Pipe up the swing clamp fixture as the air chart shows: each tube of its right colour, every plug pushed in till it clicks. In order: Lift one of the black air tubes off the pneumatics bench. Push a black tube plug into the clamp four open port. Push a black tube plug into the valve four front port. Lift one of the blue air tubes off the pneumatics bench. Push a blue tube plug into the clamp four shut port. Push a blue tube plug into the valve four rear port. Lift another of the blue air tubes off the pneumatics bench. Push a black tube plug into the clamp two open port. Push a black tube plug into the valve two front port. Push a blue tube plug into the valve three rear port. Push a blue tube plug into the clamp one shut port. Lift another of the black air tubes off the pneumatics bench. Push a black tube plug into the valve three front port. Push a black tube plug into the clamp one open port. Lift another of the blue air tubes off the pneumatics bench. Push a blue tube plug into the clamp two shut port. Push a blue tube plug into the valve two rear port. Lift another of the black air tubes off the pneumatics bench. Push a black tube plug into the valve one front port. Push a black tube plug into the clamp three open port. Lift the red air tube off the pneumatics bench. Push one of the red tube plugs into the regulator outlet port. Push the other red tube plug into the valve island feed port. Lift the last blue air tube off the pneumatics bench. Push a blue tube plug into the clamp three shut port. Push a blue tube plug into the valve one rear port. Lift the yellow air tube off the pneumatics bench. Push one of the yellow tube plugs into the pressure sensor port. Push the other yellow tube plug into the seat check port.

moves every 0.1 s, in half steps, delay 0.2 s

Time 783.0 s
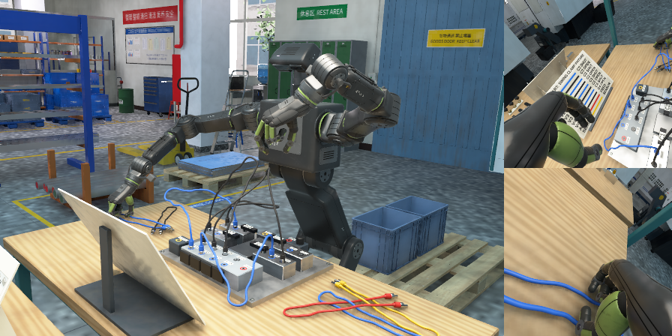C513 R376653675500600500428500430012t517528606i518566608m506543575r490540566l478539560e431572749 L516551530498597524600500507033t515477625i523429626m507429625r490459566l478461559e590530568

R502502501
Rt501500500
hold
Rt501505500i501495500
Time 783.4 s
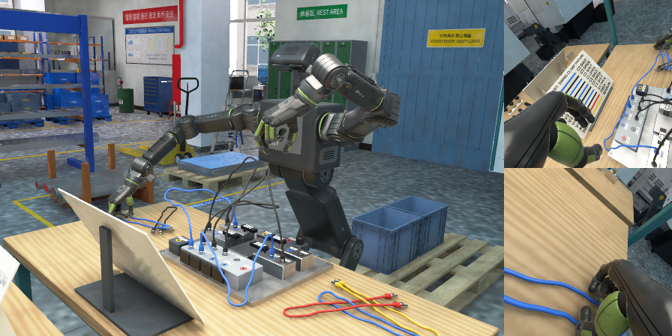C513 R376654675500600500428500430012t517528606i518566608m506543575r490540566l478539560e431572749 L516551530498597524600500507033t515477625i523429626m507429625r490459566l478461559e590530568

R502500501
Ri500495500
Ri500495500
Rt500503500i500495500
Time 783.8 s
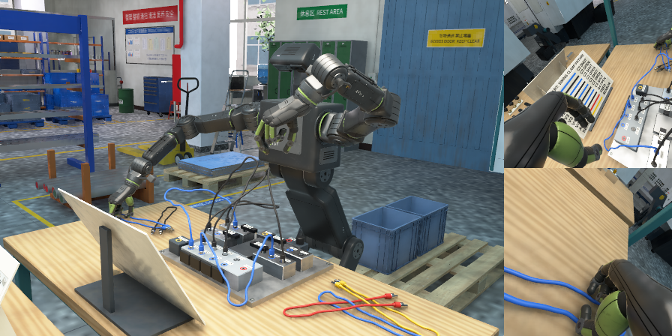C513 R376654675500600500428500430006t517531607i518560608m506543575r490540566l478539560e431572749 L516551530498597524600500507033t515477625i523429626m507429625r490459566l478461559e590530568

Rt500499500i500495500
Rt500498500i501495500
Ri501495500
Ri501495499
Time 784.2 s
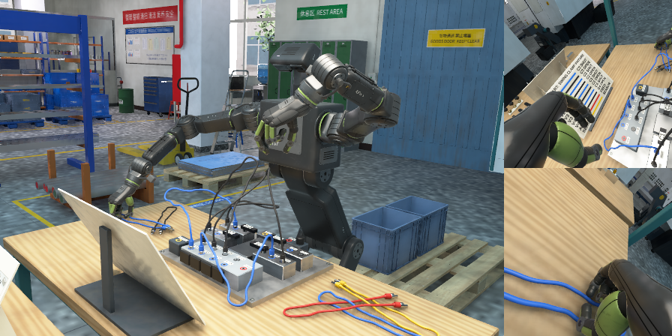C513 R376654675500600500428500430004t517531606i519556608m506543575r490540566l478539560e431572749 L516551530498597524600500507033t515477625i523429626m507429625r490459566l478461559e590530568

Ri500495499
R503502503i500495499
Rt500501500i500499500
Rt501504499i501498498m500500498r500500499l501500499
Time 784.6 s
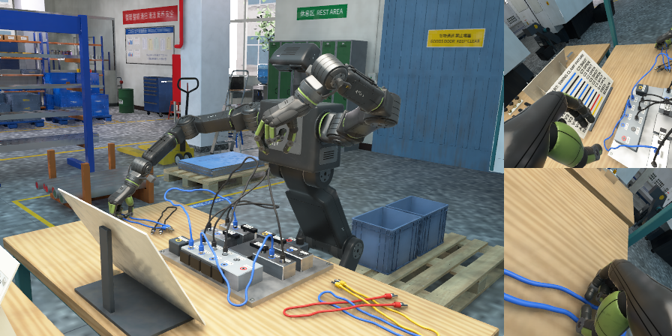C513 R376654674500600500428500430001t517530606i519550608m506543575r490540566l478539560e431572749 L516551530498597524600500507033t515477625i523429626m507429625r490459566l478461559e590530568

Rt501507498i501496497m500500497r500500497l501500497
Rt501507497i501495496m500500497
R500498500t501506498i501494497m500500497r500500497l501500497
Rt501506497i501493496m500500497r500500497
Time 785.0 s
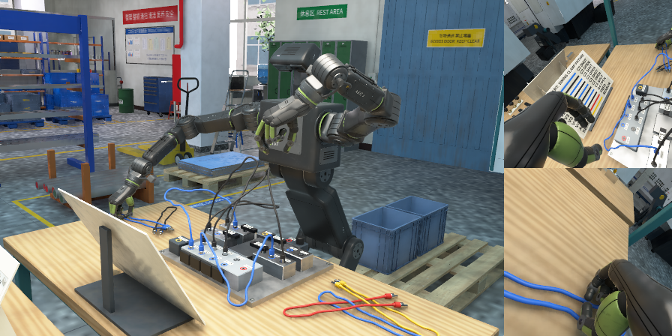C513 R376654675500600500428500430000t517534606i520550607m506543572r490540563l479539557e431572749 L516551530498597524600500507033t515477625i523429626m507429625r490459566l478461559e590530568

Rm500500497l501500498
Rt501506497m500500497r500500497l500500498
Rm500500497l500500498
Rm500500497r500501497l500500498
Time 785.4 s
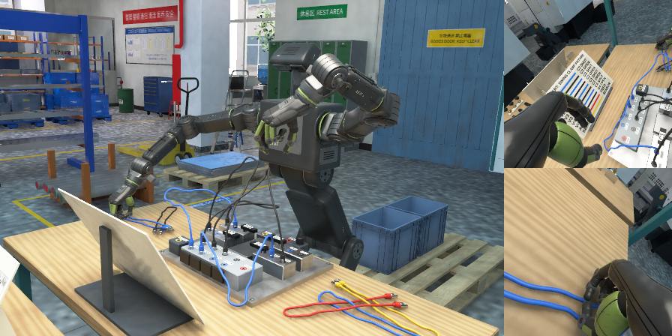C513 R376654675500600500428500430000t517534606i521550608m507543568r490540560l479539555e431572749 L516551530498597524600500507033t515477625i523429626m507429625r490459566l478461559e590530568

Rm500500497l500501498
R502492501r500501498
R502482501m500501498r500501499l500501499
R502472501r500501499l500501499
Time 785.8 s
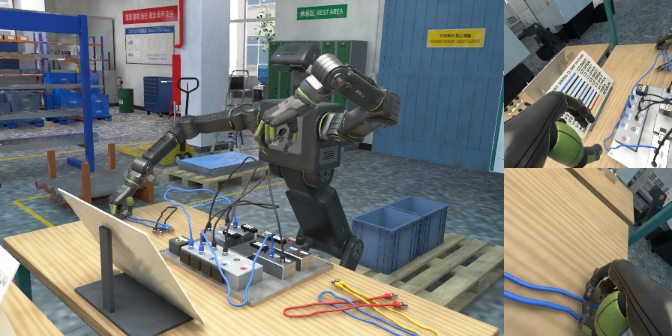C513 R376654675500600500428500430000t517534607i521550608m507543564r490541557l479540552e431572749 L516551530498597524600500507033t515477625i523429626m507429625r490459566l478461559e590530568

R504464500i500492495m500501499l500501499
R506460500r499501499l500501499
R508458497t501507496r499501499 L504498501
R508460495500498500500r500501499
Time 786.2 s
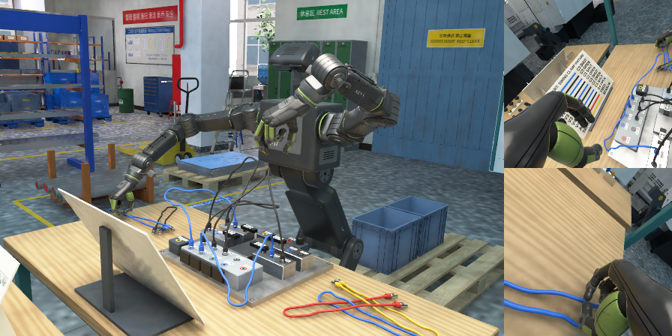C513 R377647675500600500428500431000t517534607i520550608m507545563r490542556l478541551e432570751 L516551530498597524600500507033t515477625i523429626m507429625r490459566l478461559e590530568

R510462497
R510470497r500501500
hold
R502496501
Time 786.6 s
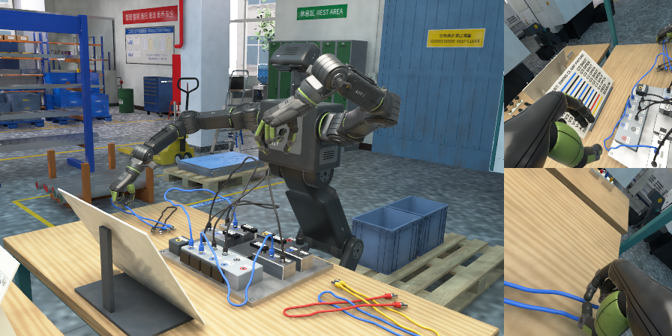C513 R378639674500600500429500430000t517534607i520550608m507545563r490543556l478542551e432567754 L516551530498597524600500507033t515477625i523429626m507429625r490459566l478461559e590530568

hold
hold
hold
hold
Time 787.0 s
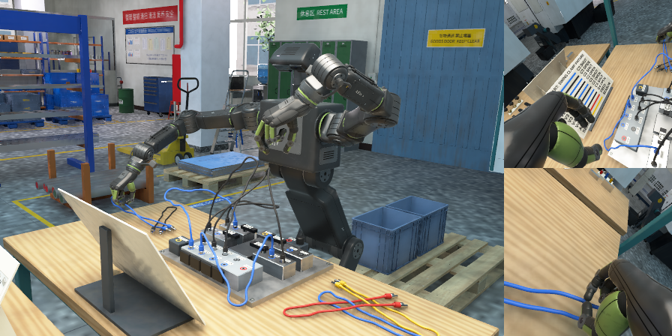C513 R378639674500600500429500430000t517534607i520550608m507545563r490543556l478542551e432567754 L516551530498597524600500507033t515477625i523429626m507429625r490459566l478461559e590530568

R513478494
R524458488
R532442484499494504500
R538434480497488507500
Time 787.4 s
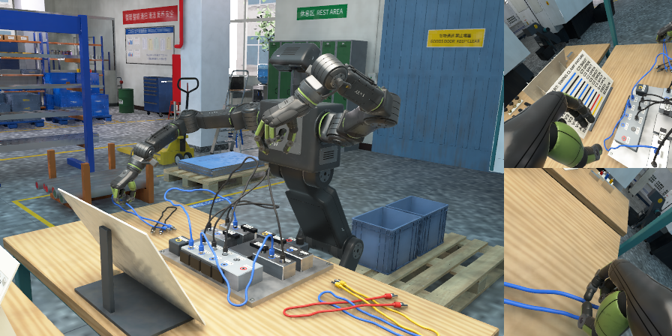C513 R380635672500600500429500430000t517534607i520550608m507545563r490543556l478542551e432566755 L516551530498597524600500507033t515477625i523429626m507429625r490459566l478461559e590530568

R540430479495486509500
R538428478494484510500
R538428478494482510500
R538428478494482510500
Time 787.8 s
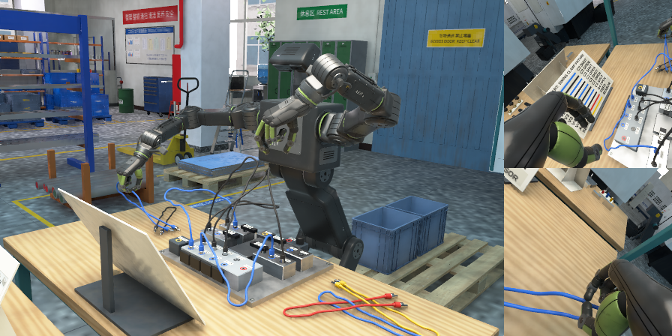C513 R388621667493600496436493423000t517534607i520550608m507545563r490543556l478542551e434562759 L516551530498597524600500507033t515477625i523429626m507429625r490459566l478461559e590530568

R538428480493482508500
R535426481493482508500
R535424481493482508500
R533422483492482510500
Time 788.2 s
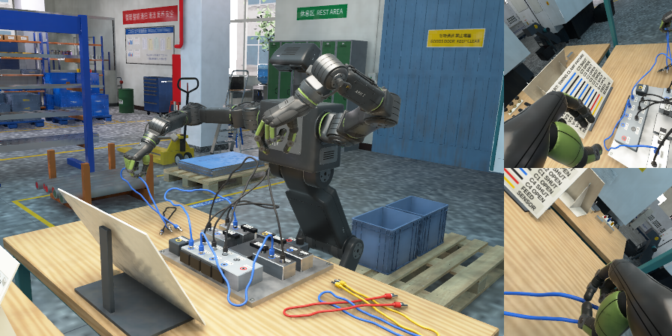C513 R396605662487599490448485416000t517534607i520550608m507545563r490543556l478542551e435560762 L516551530498597524600500507033t515477625i523429626m507429625r490459566l478461559e590530568

R531424486490482509500
R529424486491482507500e500484504
R527420485491482507500e496484499
R527420487491482507500e497488497
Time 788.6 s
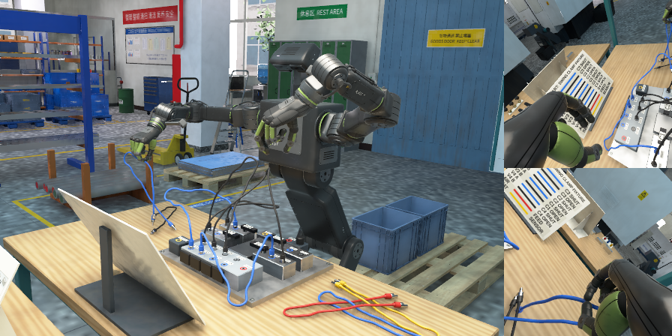C513 R402589658482597482461476411000t517534607i520550608m507545563r490543556l478542551e436557763 L516551530498597524600500507033t515477625i523429626m507429625r490459566l478461559e590530568

R523422490491482507500e500492496
R521420489489480506500e498488493
R521418491489480506500
R521418491490482505500
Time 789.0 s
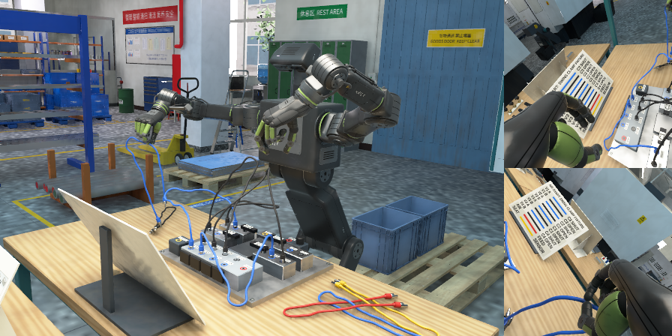C513 R407571655480594472476468409000t517534607i520550608m507545563r490543556l478542551e436554763 L516551530498597524600500507033t515477625i523429626m507429625r490459566l478461559e590530568

R519420490490482505500
R520418488487482506500
R520420486488480504500
R521420485488480504500
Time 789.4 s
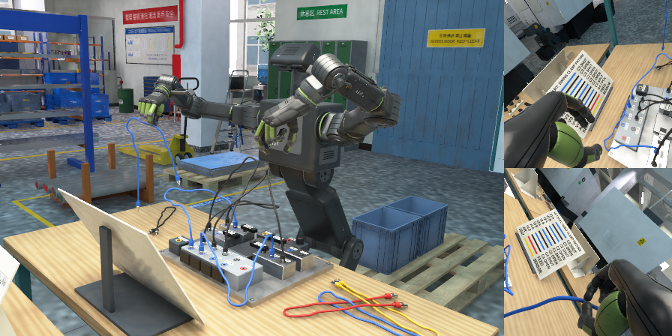C513 R411554652481590462490459409000t517534607i520550608m507545563r490543556l478542551e434552760 L516551530498597524600500507033t515477625i523429626m507429625r490459566l478461559e590530568

R522422481488482504500
R524422477488482504500e486478464
R523424475488480504500
R523424473489480502500
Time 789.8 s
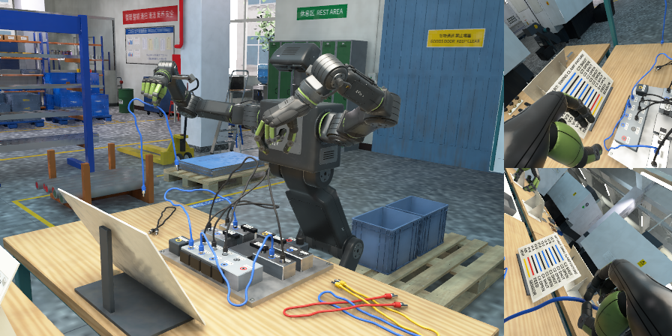C513 R417535646485585450506450413000t517534607i520550608m507545563r490543556l478542551e431549753 L516551530498597524600500507033t515477625i523429626m507429625r490459566l478461559e590530568

R525426469489480502500
R524428466487480501500
R525430464487480501500
R525432463487482501500
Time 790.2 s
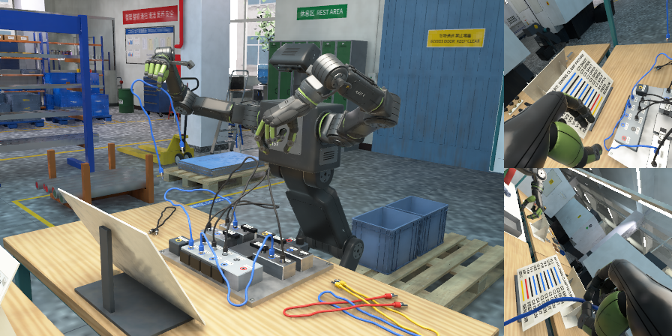C513 R422519639493580441520443420000t517534607i520550608m507545563r490543556l478542551e428544743 L516551530498597524600500507033t515477625i523429626m507429625r490459566l478461559e590530568

R525440464487482501500
R522448470489484500500
R518460477492488499500
R513470484494492500500e500484477
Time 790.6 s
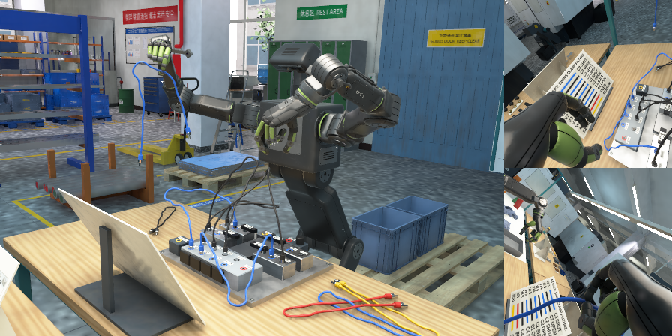C513 R426508631500576435529438427000t517534607i520550608m507545563r490543556l478542551e426540731 L516551530498597524600500507033t515477625i523429626m507429625r490459566l478461559e590530568

R507484494e501488487
R502492501
hold
hold
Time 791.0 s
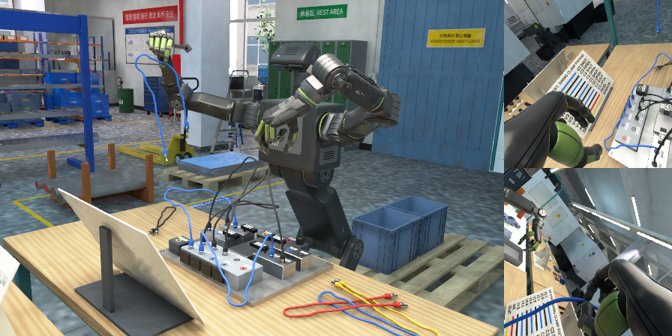C513 R428504629502574433532436430000t517534607i520550608m507545563r490543556l478542551e427538727 L516551530498597524600500507033t515477625i523429626m507429625r490459566l478461559e590530568

hold
hold
R502498505
hold
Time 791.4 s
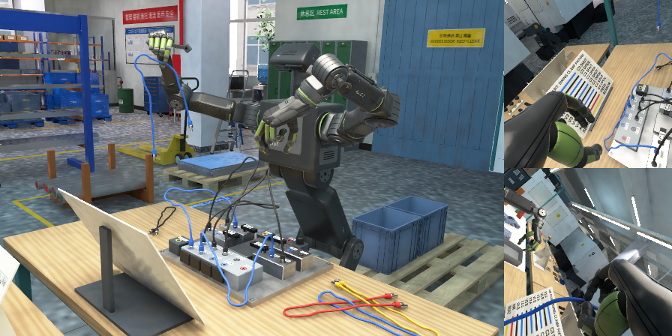C513 R428504629502574433532436430000t517534607i520550608m507545563r490543556l478542551e427538727 L516551530498597524600500507033t515477625i523429626m507429625r490459566l478461559e590530568

hold
hold
hold
hold
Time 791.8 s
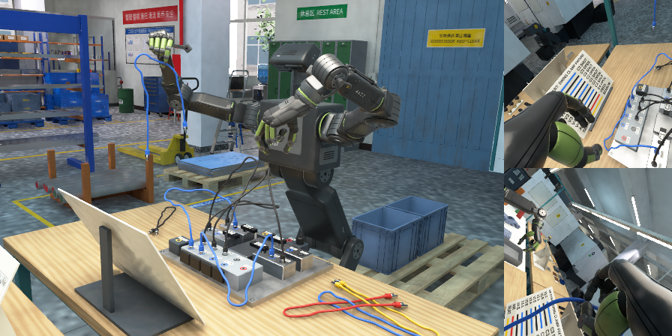C513 R428504629502574433532436430000t517534607i520550608m507545563r490543556l478542551e427538728 L516551530498597524600500507033t515477625i523429626m507429625r490459566l478461559e590530568

hold
hold
hold
hold
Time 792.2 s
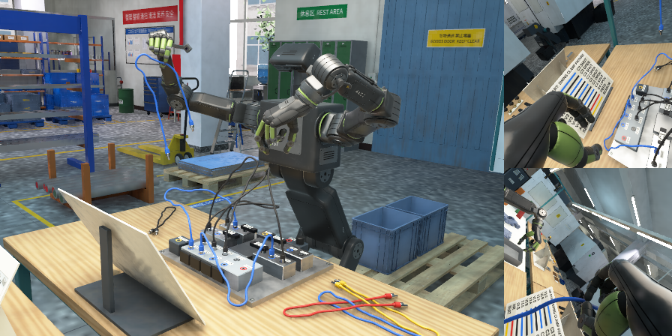C513 R428504629502574433532436430000t517534607i520550608m507545563r490543556l478542551e427538728 L516551530498597524600500507033t515477625i523429626m507429625r490459566l478461559e590530568

hold
hold
hold
hold
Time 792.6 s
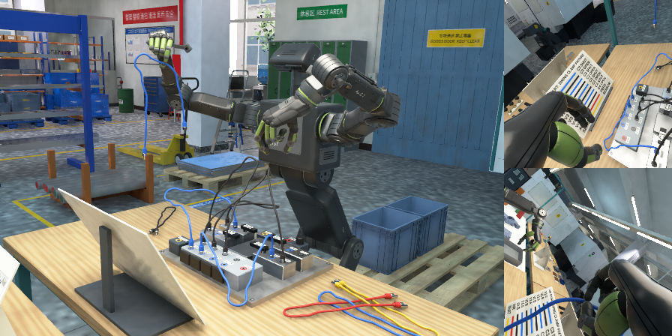C513 R428504629502574433532436430000t517534607i520550608m507545563r490543556l478542551e427538728 L516551530498597524600500507033t515477625i523429626m507429625r490459566l478461559e590530568

hold
hold
hold
hold
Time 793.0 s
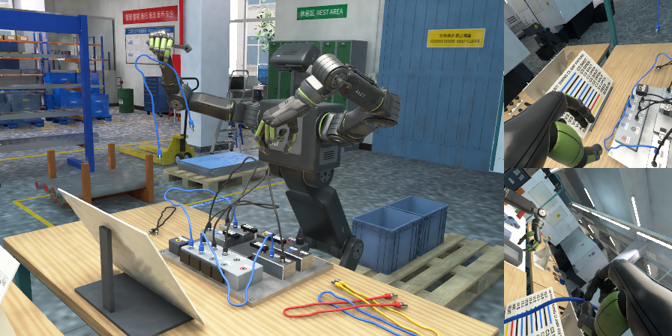C513 R428504629502574433532436430000t517534607i520550608m507545563r490543556l478542551e427538728 L516551530498597524600500507033t515477625i523429626m507429625r490459566l478461559e590530568

hold
hold
hold
hold
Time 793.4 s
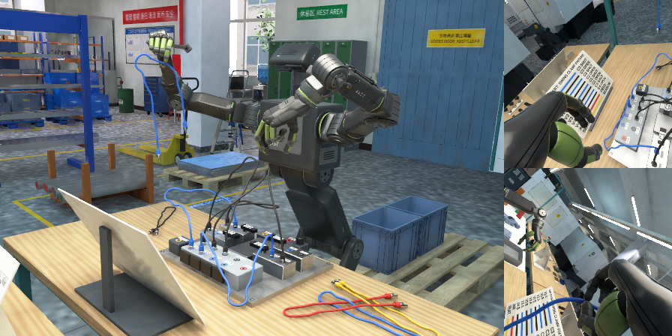C513 R428504629502574433532436430000t517534607i520550608m507545563r490543556l478542551e427538728 L516551530498597524600500507033t515477625i523429626m507429625r490459566l478461559e590530568

hold
hold
hold
hold
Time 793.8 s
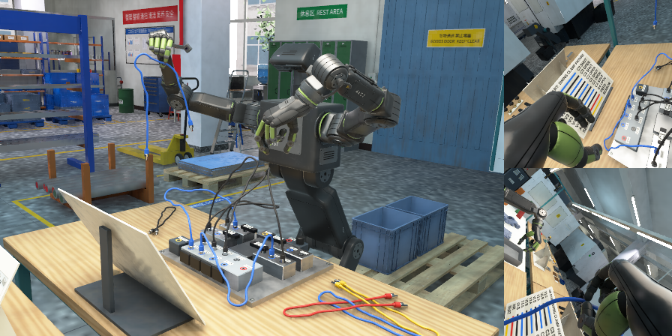C513 R428504629502574433532436430000t517534607i520550608m507545563r490543556l478542551e427538728 L516551530498597524600500507033t515477625i523429626m507429625r490459566l478461559e590530568

hold
hold
hold
hold
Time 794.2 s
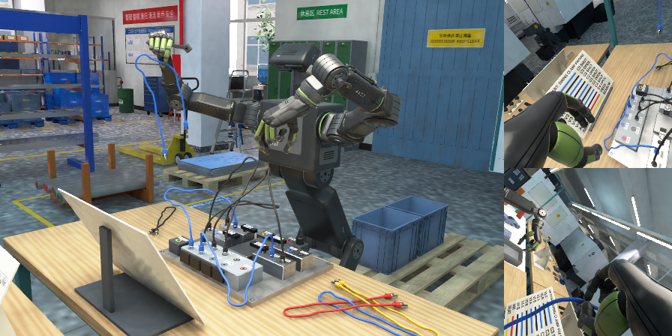C513 R428504629502574433532436430000t517534607i520550608m507545563r490543556l478542551e427538728 L516551530498597524600500507033t515477625i523429626m507429625r490459566l478461559e590530568

hold
hold
hold
hold
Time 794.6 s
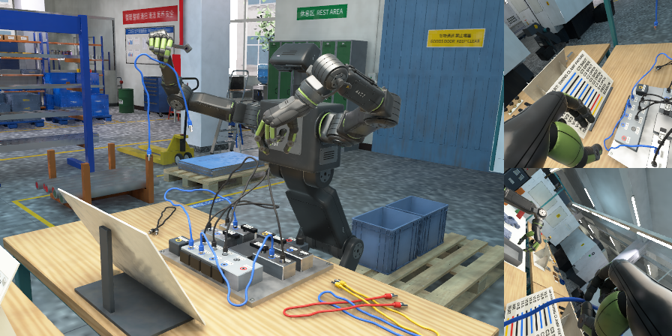C513 R428504629502574433532436430000t517534607i520550608m507545563r490543556l478542551e427538728 L516551530498597524600500507033t515477625i523429626m507429625r490459566l478461559e590530568

hold
hold
hold
hold
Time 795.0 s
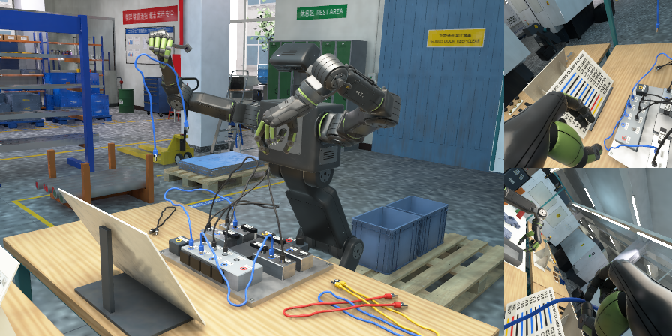C513 R428504629502574433532436430000t517534607i520550608m507545563r490543556l478542551e427538728 L516551530498597524600500507033t515477625i523429626m507429625r490459566l478461559e590530568

hold
hold
hold
hold
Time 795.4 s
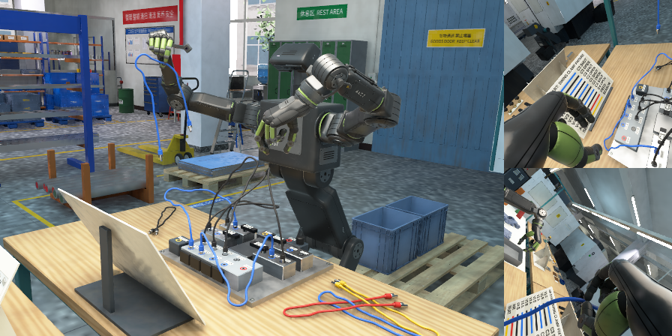C513 R428504629502574433532436430000t517534607i520550608m507545563r490543556l478542551e427538728 L516551530498597524600500507033t515477625i523429626m507429625r490459566l478461559e590530568

hold
hold
hold
hold
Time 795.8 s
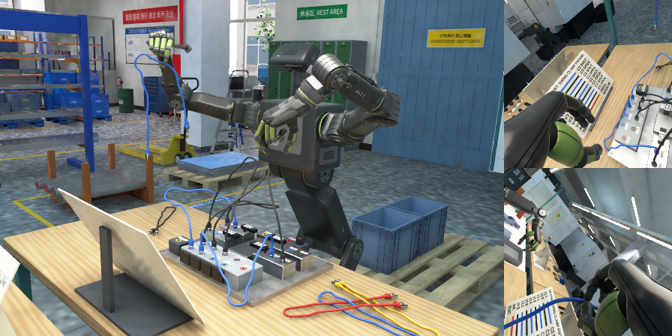C513 R428504629502574433532436430000t517534607i520550608m507545563r490543556l478542551e427538728 L516551530498597524600500507033t515477625i523429626m507429625r490459566l478461559e590530568

hold
hold
hold
hold
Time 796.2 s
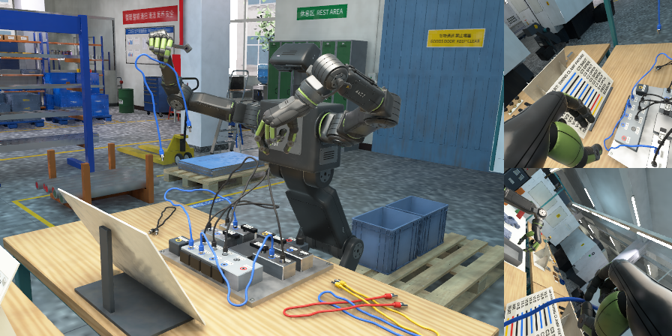C513 R428504629502574433532436430000t517534607i520550608m507545563r490543556l478542551e427538728 L516551530498597524600500507033t515477625i523429626m507429625r490459566l478461559e590530568

hold
hold
hold
hold
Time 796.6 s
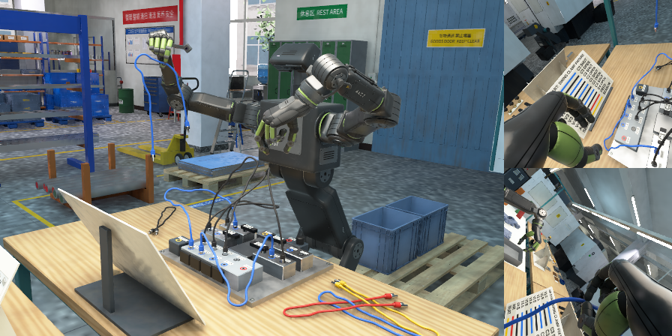C513 R428504629502574433532436430000t517534607i520550608m507545563r490543556l478542551e427538728 L516551530498597524600500507033t515477625i523429626m507429625r490459566l478461559e590530568

hold
hold
hold
hold
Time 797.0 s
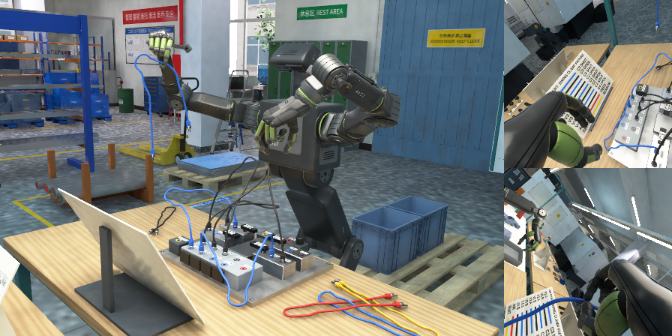C513 R428504629502574433532436430000t517534607i520550608m507545563r490543556l478542551e427538728 L516551530498597524600500507033t515477625i523429626m507429625r490459566l478461559e590530568

hold
hold
hold
hold
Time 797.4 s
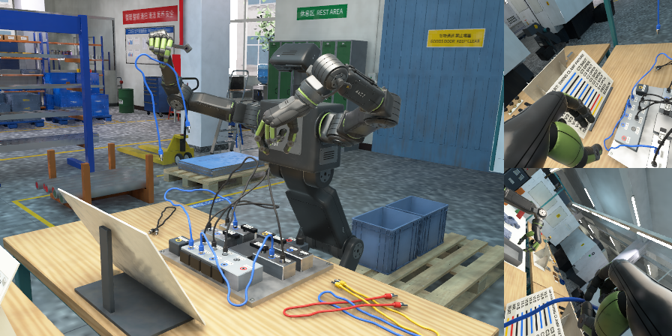C513 R428504629502574433532436430000t517534607i520550608m507545563r490543556l478542551e427538728 L516551530498597524600500507033t515477625i523429626m507429625r490459566l478461559e590530568

hold
hold
hold
hold
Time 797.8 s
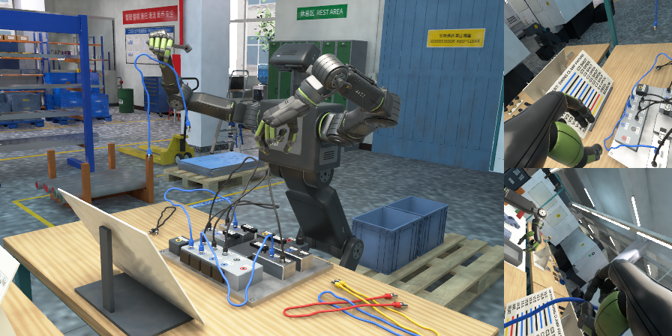C513 R428504629502574433532436430000t517534607i520550608m507545563r490543556l478542551e427538728 L516551530498597524600500507033t515477625i523429626m507429625r490459566l478461559e590530568

hold
hold
hold
hold
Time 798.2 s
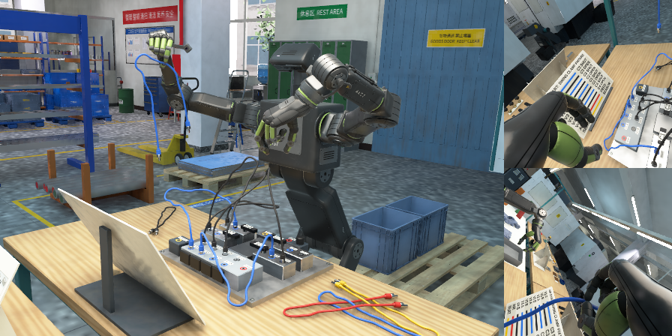C513 R428504629502574433532436430000t517534607i520550608m507545563r490543556l478542551e427538728 L516551530498597524600500507033t515477625i523429626m507429625r490459566l478461559e590530568

hold
hold
hold
hold
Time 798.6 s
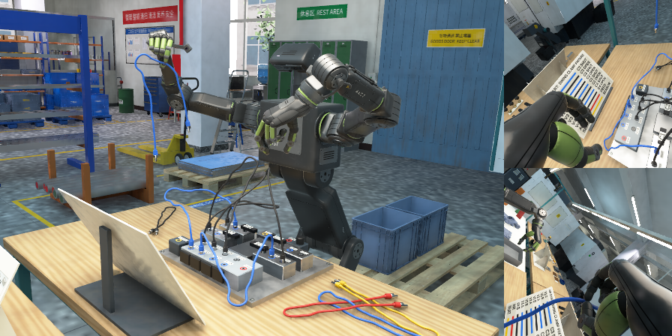C513 R428504629502574433532436430000t517534607i520550608m507545563r490543556l478542551e427538728 L516551530498597524600500507033t515477625i523429626m507429625r490459566l478461559e590530568

hold
hold
hold
hold
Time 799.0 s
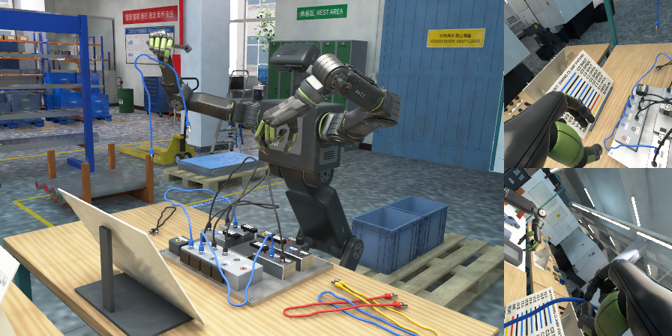C513 R428504629502574433532436430000t517534607i520550608m507545563r490543556l478542551e427538728 L516551530498597524600500507033t515477625i523429626m507429625r490459566l478461559e590530568

hold
hold
hold
hold
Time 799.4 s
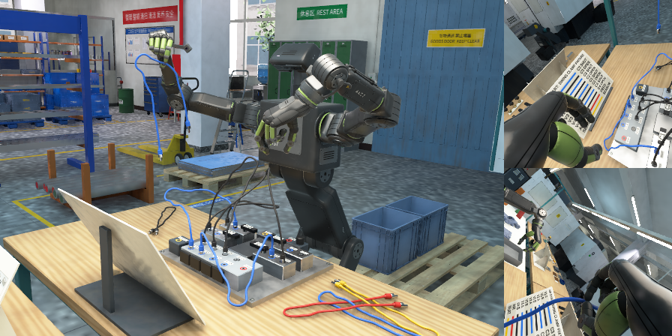C513 R428504629502574433532436430000t517534607i520550608m507545563r490543556l478542551e427538728 L516551530498597524600500507033t515477625i523429626m507429625r490459566l478461559e590530568

hold
hold
hold
hold
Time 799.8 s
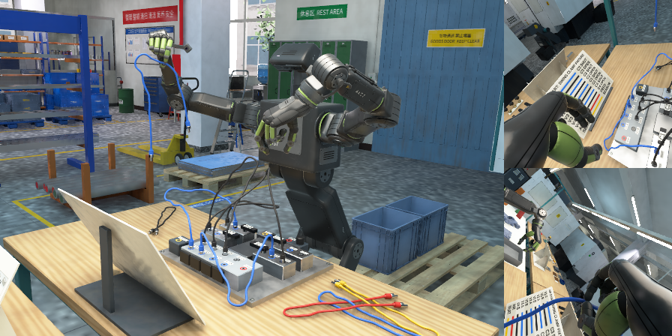C513 R428504629502574433532436430000t517534607i520550608m507545563r490543556l478542551e427538728 L516551530498597524600500507033t515477625i523429626m507429625r490459566l478461559e590530568

hold
hold
hold
hold
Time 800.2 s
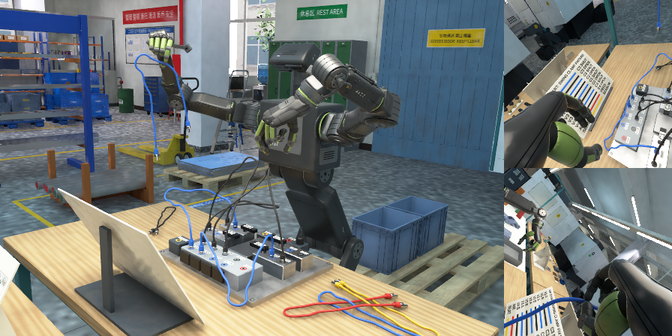C513 R428504629502574433532436430000t517534607i520550608m507545563r490543556l478542551e427538728 L516551530498597524600500507033t515477625i523429626m507429625r490459566l478461559e590530568

hold
hold
hold
hold
